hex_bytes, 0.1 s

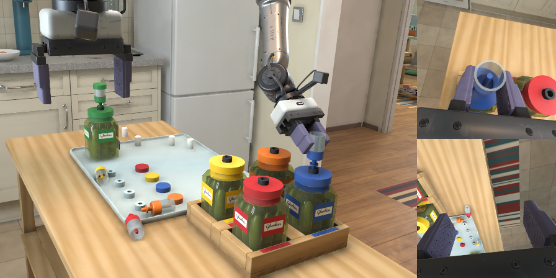R -162 139 607, 0 100 0, -87 0 -49, 94. L 232 302 901, 40 57 -72, -87 0 -48, 32. Base. Camera 1330, 1 32 95, 100 -4 0

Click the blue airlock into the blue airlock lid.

800800800800800800000800800800800800800FFF800800800
